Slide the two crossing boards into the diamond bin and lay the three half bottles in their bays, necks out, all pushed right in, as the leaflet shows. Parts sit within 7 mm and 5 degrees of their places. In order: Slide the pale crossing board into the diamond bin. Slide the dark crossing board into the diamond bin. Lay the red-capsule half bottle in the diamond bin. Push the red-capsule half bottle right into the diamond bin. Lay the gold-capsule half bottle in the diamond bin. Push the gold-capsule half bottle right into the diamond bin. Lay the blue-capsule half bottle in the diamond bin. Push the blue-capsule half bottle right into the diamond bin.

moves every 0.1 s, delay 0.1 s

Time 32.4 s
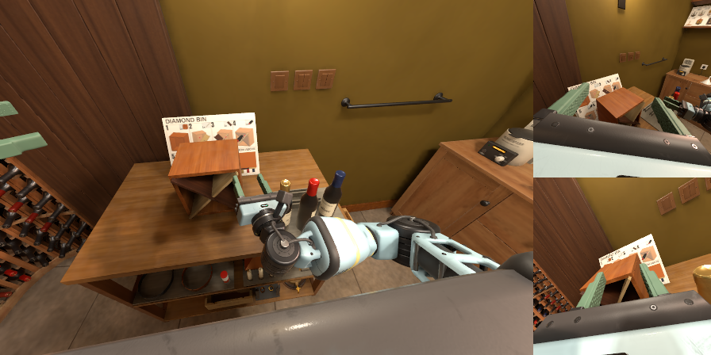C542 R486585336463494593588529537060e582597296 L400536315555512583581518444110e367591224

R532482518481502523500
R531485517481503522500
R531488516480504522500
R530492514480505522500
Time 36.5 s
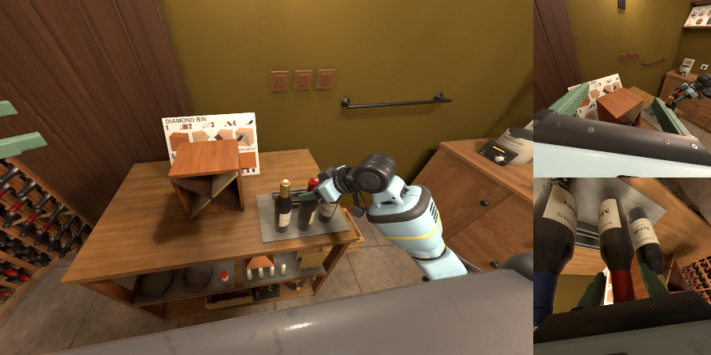C542 R530608342451576542435500424060e600610273 L400536315555512583581518444110e367591224

R501499502500500500460
R501499501500500500460
R500499500500500500460
R500500500
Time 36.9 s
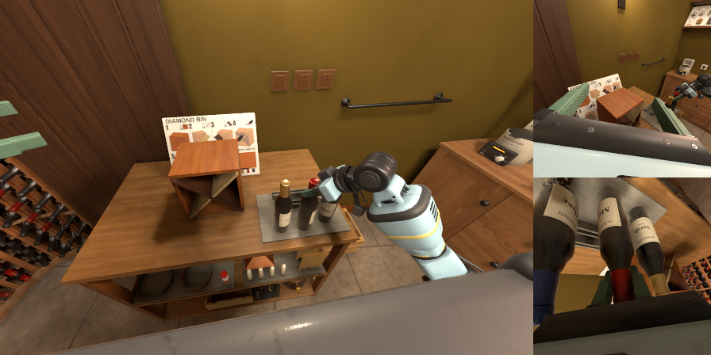C542 R530608342451576542435500424029e600610273 L400536315555512583581518444110e367591224

R500498500
R500486500
R500470501501500499500
R498455506504499498500
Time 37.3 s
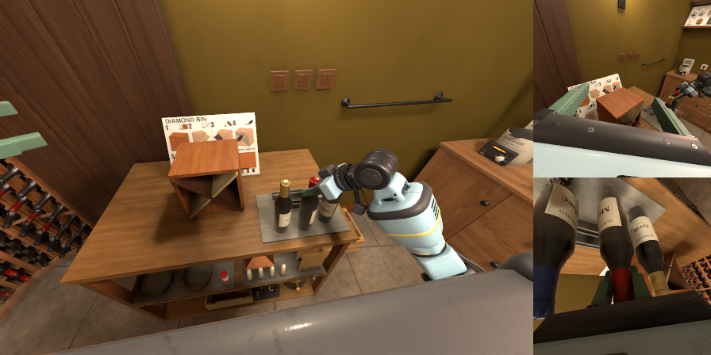C543 R530605342451577542435500424029e600609274 L400536314555512583581518444110e367591224

R495451512507498496500e488479532
R487458518511496494500
R478470522514494492500
R472482520514493491500
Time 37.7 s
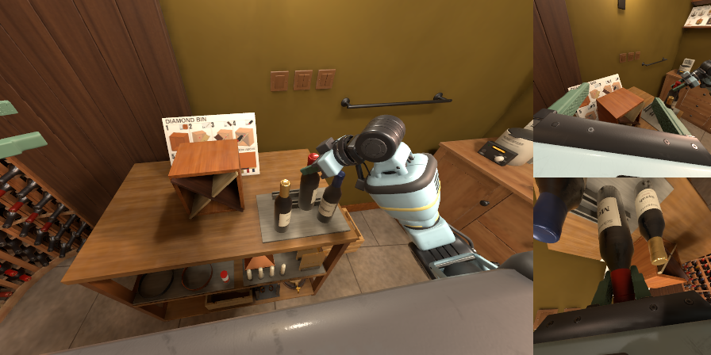C542 R526587349456575549439514422029e595600287 L400536315555512583581518444110e367591224

R470489517514493491500
R467495511514493491500
R465499506514493491500
R463501499515492491500
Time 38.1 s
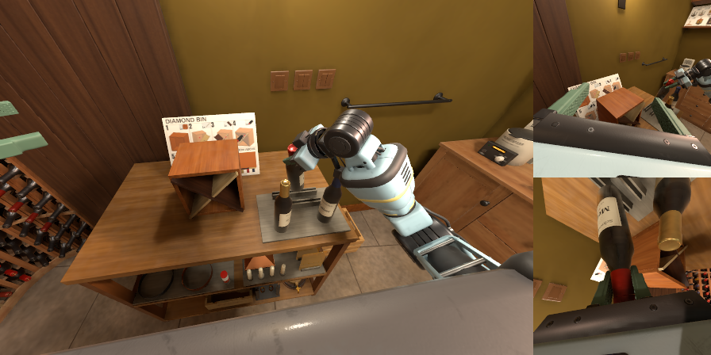C543 R513584355460569560450538422029e588596295 L400536315555512583581518444110e367591224

R463504494515492492500
R464507487515492492500
R465510480514492491500
R467512472514491491500
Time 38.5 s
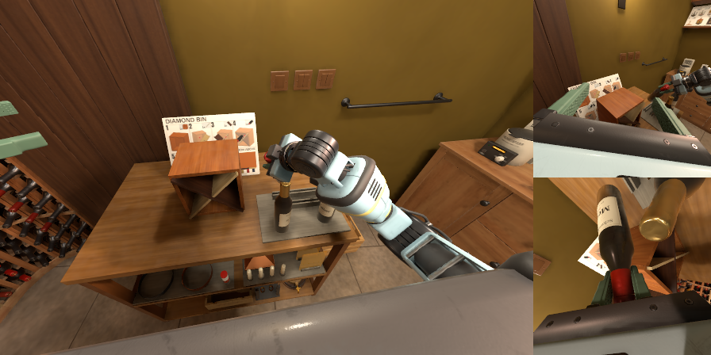C543 R499586353460561568463557427029e580597297 L400536315555512583581518444110e367591224

R470514466514491492500
R475515461515491492500
R478515457515491491500
R481517454514491491500
